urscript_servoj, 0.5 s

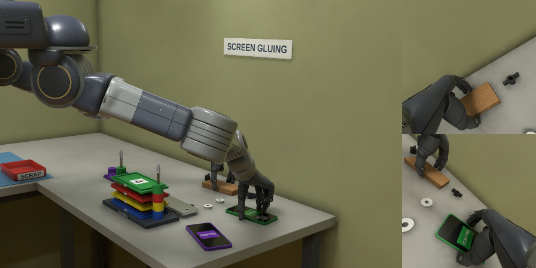R joints 43 70 -103 73 49 -40 42, 614 -203 14, 1 1 -100, 99 15 1, 73, tips 14 2 124, 24 90 125, 7 90 125, -10 40 66, -21 39 59. L joints -3 68 -77 35 34 -56 61, 696 17 26, 0 0 -100, -99 -16 0, 62, tips 15 -8 125, 24 -85 126, 6 -85 125, -10 -40 66, -21 -39 59. Torso joints 583. Base. Camera -307 -1133 500, 61 77 -20, 79 -62 2
servoj([0.7477, 1.2264, -1.8003, 1.2799, 0.8563, -0.7032, 0.7260]) # right
rq_move(61) # right
set_thumb([0.014, 0.002, 0.124]) # right
set_index([0.024, 0.090, 0.125]) # right
set_middle([0.007, 0.090, 0.125]) # right
set_ring([-0.010, 0.040, 0.066]) # right
set_little([-0.021, 0.039, 0.059]) # right
servoj([-0.0601, 1.1798, -1.3463, 0.6119, 0.5989, -0.9762, 1.0561]) # left
rq_move(89) # left
set_thumb([0.015, -0.008, 0.125]) # left
set_index([0.024, -0.085, 0.126]) # left
set_middle([0.006, -0.085, 0.125]) # left
set_ring([-0.010, -0.040, 0.066]) # left
set_little([-0.021, -0.039, 0.059]) # left
set_torso([0.583])
set_base([0.000, 0.000, 0.0000])

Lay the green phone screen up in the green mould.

servoj([0.7392, 1.2085, -1.8106, 1.2548, 0.8461, -0.6867, 0.7255]) # right
rq_move(113) # right
set_thumb([0.015, 0.009, 0.124]) # right
set_index([0.024, 0.081, 0.125]) # right
set_middle([0.007, 0.083, 0.126]) # right
servoj([-0.0737, 1.1766, -1.3459, 0.5840, 0.5993, -0.9572, 1.0467]) # left
rq_move(150) # left
set_thumb([0.015, -0.013, 0.125]) # left
set_index([0.024, -0.079, 0.126]) # left
set_middle([0.006, -0.080, 0.126]) # left
set_little([-0.022, -0.039, 0.059]) # left
set_torso([0.582])
set_base([0.000, 0.000, -0.0002])
